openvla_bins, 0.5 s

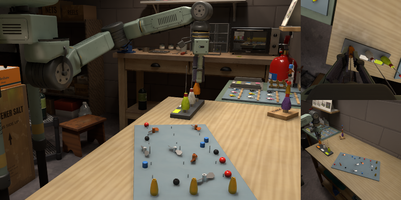R 186 -86 1137, -1 97 25, -5 25 -97, 11. Base. Camera 310, 0 -97 -25

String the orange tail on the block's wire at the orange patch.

128 140 131 129 128 128 46 128 128 128
